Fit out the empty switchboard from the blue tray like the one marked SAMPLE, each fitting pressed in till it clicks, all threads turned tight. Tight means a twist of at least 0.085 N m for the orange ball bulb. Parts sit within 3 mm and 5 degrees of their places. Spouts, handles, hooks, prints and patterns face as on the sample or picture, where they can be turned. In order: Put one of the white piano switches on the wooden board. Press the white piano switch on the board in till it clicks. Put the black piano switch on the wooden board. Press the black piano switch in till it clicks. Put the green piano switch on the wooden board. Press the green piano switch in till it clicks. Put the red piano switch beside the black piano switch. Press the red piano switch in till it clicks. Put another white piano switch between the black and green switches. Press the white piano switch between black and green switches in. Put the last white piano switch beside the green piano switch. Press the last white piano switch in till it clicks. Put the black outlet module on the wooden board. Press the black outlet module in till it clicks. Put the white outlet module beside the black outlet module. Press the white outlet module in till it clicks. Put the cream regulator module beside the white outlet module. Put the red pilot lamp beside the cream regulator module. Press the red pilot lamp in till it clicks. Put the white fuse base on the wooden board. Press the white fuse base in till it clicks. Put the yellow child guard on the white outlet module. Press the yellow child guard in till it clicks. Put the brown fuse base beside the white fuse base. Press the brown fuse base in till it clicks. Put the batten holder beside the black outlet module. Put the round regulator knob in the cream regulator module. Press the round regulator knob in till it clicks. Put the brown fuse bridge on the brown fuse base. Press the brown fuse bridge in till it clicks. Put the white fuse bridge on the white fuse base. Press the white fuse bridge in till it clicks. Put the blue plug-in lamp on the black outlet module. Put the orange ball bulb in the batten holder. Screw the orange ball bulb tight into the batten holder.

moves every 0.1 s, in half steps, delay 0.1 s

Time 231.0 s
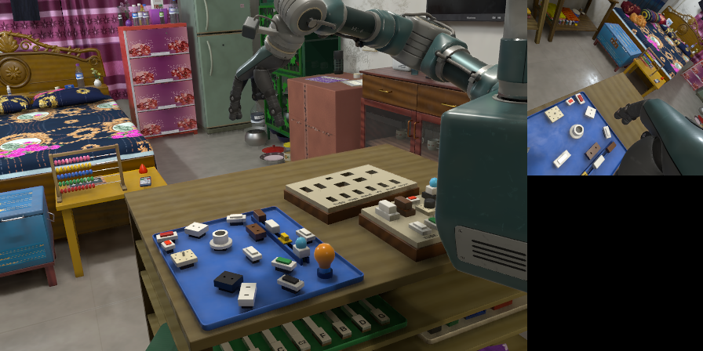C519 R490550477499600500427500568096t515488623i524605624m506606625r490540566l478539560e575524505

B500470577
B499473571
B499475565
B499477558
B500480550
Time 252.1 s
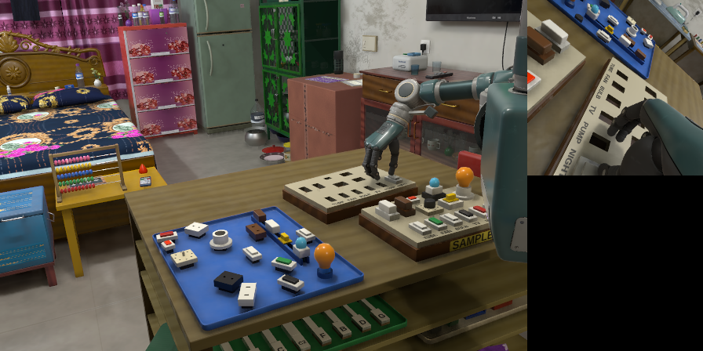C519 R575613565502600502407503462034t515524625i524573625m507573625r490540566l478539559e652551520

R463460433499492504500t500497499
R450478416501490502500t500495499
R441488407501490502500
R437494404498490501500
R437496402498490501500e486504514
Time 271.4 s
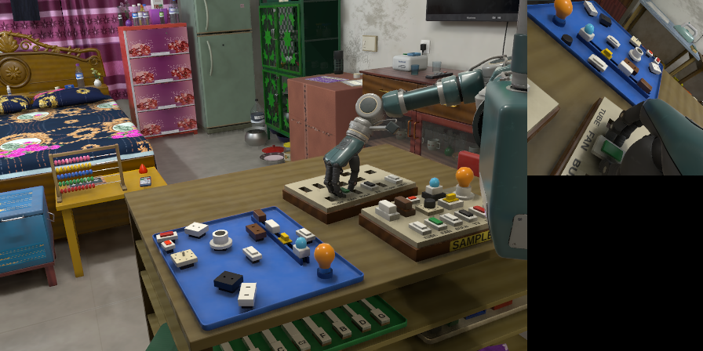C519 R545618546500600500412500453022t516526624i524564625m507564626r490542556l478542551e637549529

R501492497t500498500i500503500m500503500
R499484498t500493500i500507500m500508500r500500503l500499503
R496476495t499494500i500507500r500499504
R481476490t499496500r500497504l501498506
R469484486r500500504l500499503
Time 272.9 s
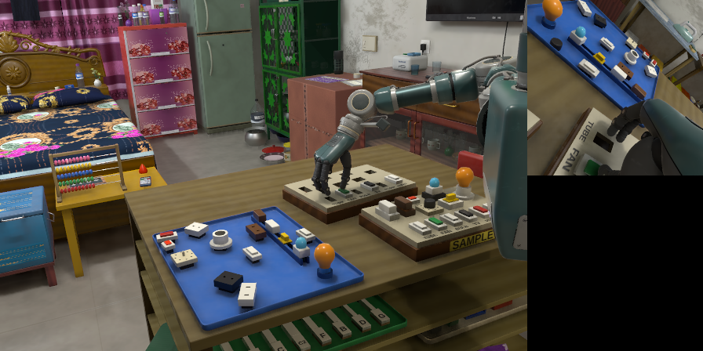C519 R538614544500600503411501454037t515520623i524573625m506573626r490541566l479539559e633550531

hold
R502502493
R497460491t499497502i500504500m500504500
R474444486496500508500t500489502i500510500m500509500
R451446475499504504500t500487500i500512500m500512500
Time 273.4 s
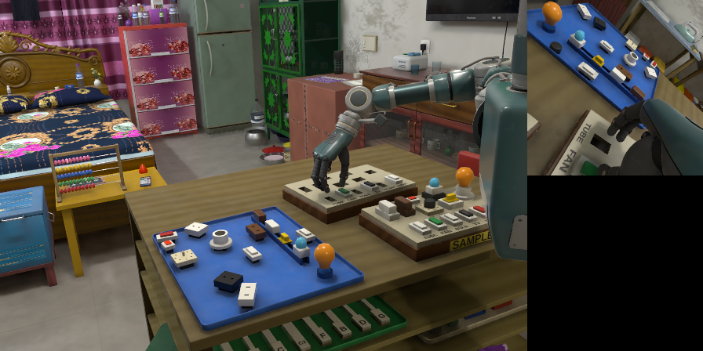C519 R537610544501600501412501453039t515520625i524575625m506575626r490541566l478539559e633550531

R424470468501504502500t500490499
R402484465501504502500
R394492466499506503500
R392496465
R393496462501506502500e404506516
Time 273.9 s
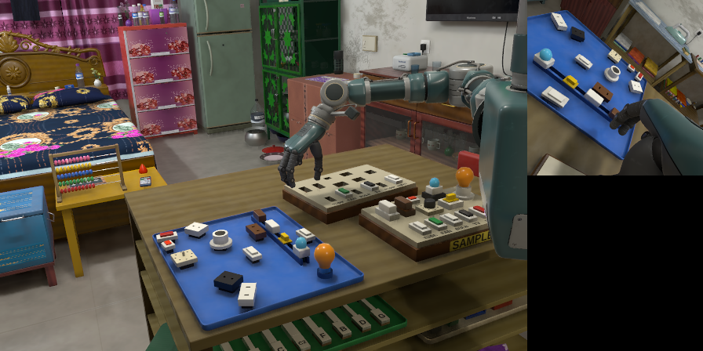C519 R516605536499600500410499457062t515508625i524585625m506585626r490541566l478539559e619552535

R393500462e403504508
R393500462503506501500
R393504462500506500500
R393504462
R393504464501504502500
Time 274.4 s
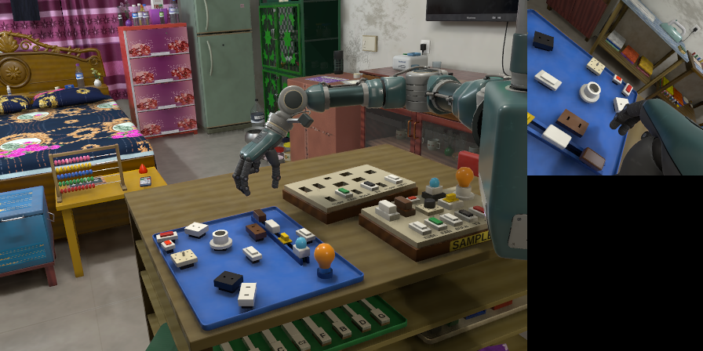C519 R488605528499600500408499461062t515508625i524585625m506585626r490541566l478539559e594554537

R393508464503506501500
R393508464501506502500
R393510464501506502500e394506460
R393514464e395502451
R395518464503504501500e393510441
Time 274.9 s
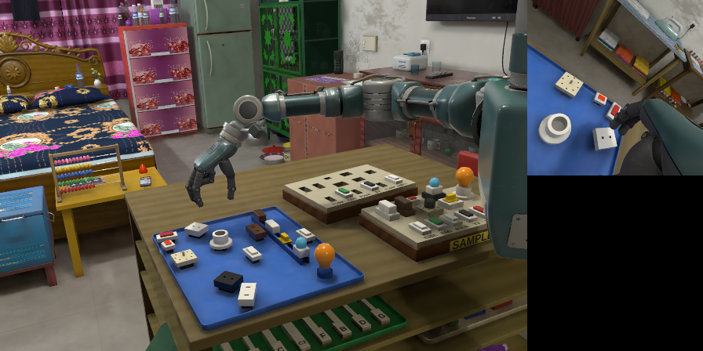C519 R460607519499600500406499465062t515508625i524585625m506585626r490541566l478539559e567557530

R398522465503506501500e396518431
R406526468501506502500e404520424
R418528472501506502500e414520421
R444530480e436518434
R467530486501504502500
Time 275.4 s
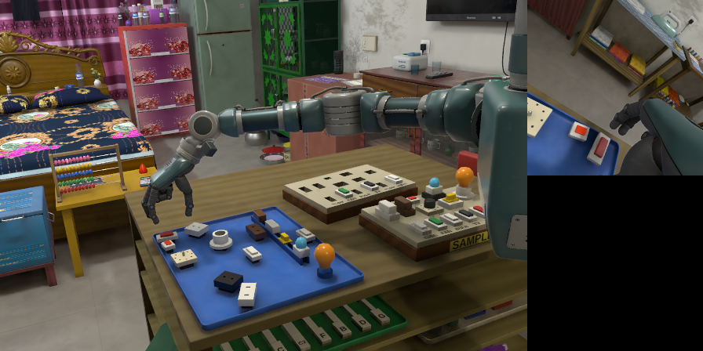C519 R436613512499600500405499469062t515508625i524585625m506585626r490541566l478539559e542559513

R488522496501504502500
R497512497
hold
R503500497502500499500
hold
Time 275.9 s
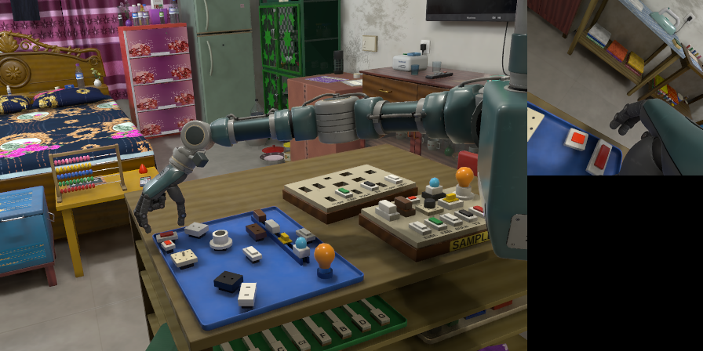C519 R433618511499600500404499471062t515508625i524585625m506585626r490541566l478539559e537562507

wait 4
R503496497
hold
hold
hold
R506516500
R506534500
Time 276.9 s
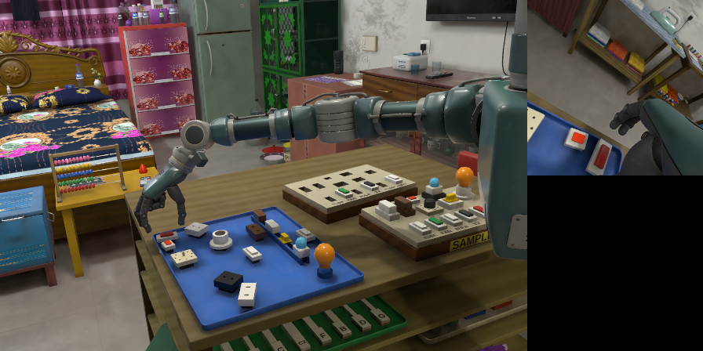C519 R433617511499600501404499471062t515508625i524585625m506585626r490541566l478539559e537562507

R506538500
R503526497t500502500i500497500m500497500
R503512497t500505500i500495500m500495500
R503506497m500495500
Ri500495500m500495500
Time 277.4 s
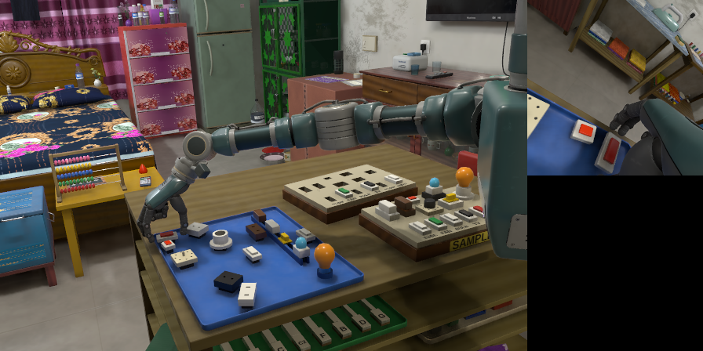C519 R434624511499600501404499471060t515509625i524584625m506584626r490541566l478539559e537565506

Rt500504500i500495500m500495500
Rt500504500i500495500m500494500
Ri500495500m500494500
Rt500499500i500498500m500500499
Rt500506499i499497500m500498499r500500499
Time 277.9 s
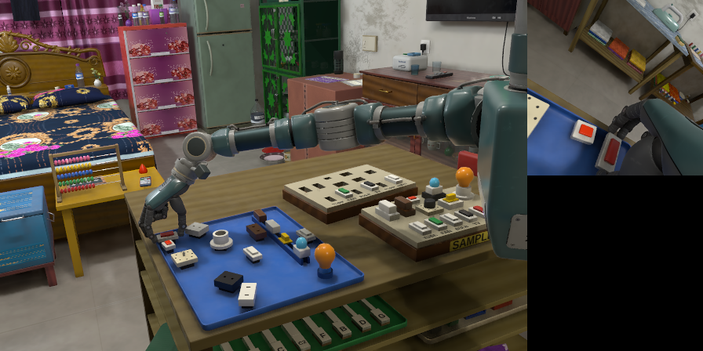C519 R434625511499600501404499471047t515515625i524576626m506577626r490541566l478539559e537566506

Rt501514498i499495499m500495498r500500497l501500497
Rt501519497i499492499m500492498
Rt502517497i499492498m500491498r500500497
R503490497500502500500t502518497i499490498m500489498r500500497l501501497
R506474498500506500500t503517497
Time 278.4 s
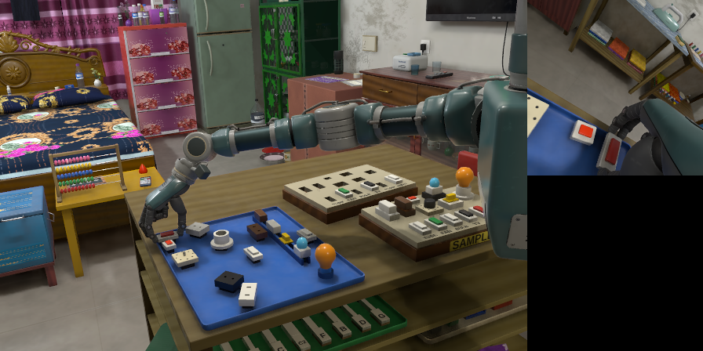C519 R434625512499600501404499471044t514517624i524575626m506577625r490540563l479539557e537566506

R518456504500512500500r500500497
R546448515500520500500r500500497l500500498
R573448525500526500500e583458581
R594454530500528500500t500518497m500492498r500501497l500500498e596456582
R603462531498528501500e601460572
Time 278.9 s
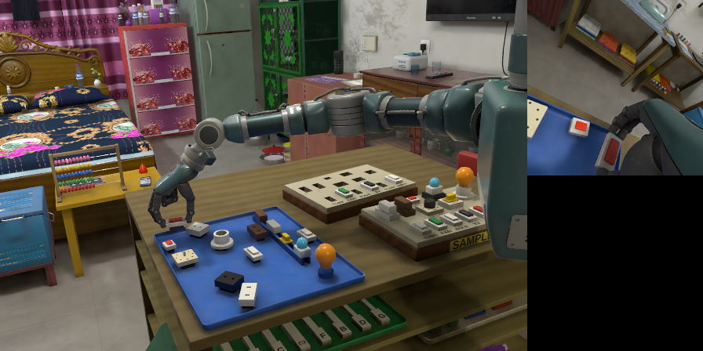C519 R441615514499600501401499483043t516517624i524575625m506575625r490540559l479540553e547559518

R607468531498528501500
R608472533499528498500r499501499l500501499
R608478533499526498500
R608480533499526498500
R608482535499528498500r500501499l500501499
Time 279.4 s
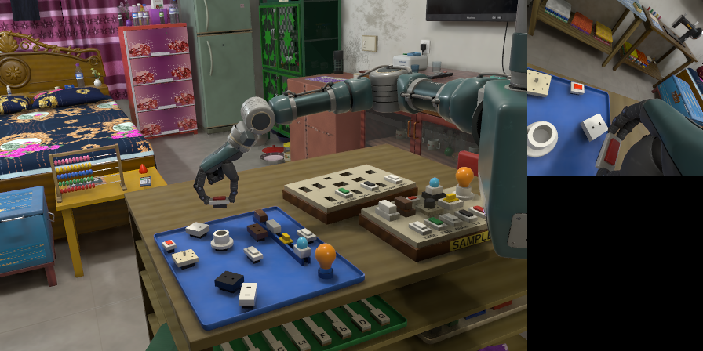C519 R468608523498600501400498507043t515517624i524575625m506575625r490542557l479541552e574551533

R608482535500528500500
R609484537500526500500
R609486537499526498500
R609490537499528498500
R608492535499528498500
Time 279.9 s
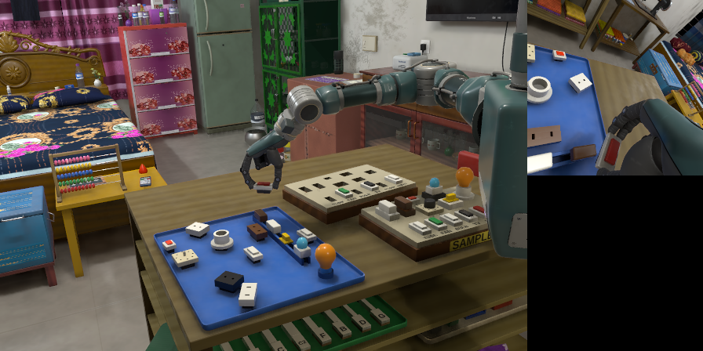C519 R495604533498600501405498531043t515517624i524575625m506575625r490543556l478542551e602550537

R609492537500528500500
R609492537500526500500
R609496537499526498500
R609498537499528498500e598508464
R609500537500528500500
